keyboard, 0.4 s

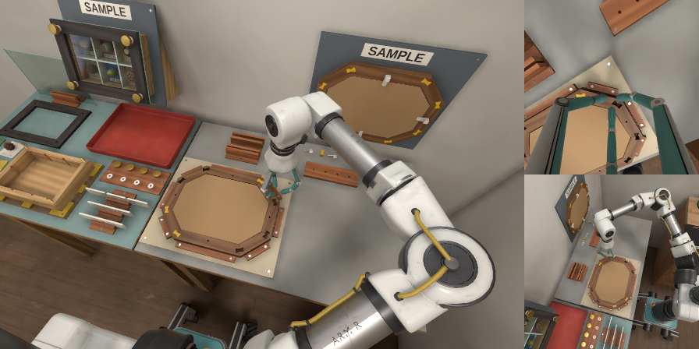R 50 669 383, -1 100 0, 26 0 -97, 22, tips 0 -17 200, 15 9 200, -15 9 199. Base. Camera 1583, 1 84 55, 100 -1 0

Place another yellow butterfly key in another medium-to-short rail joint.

> d105 w18 e17 x1
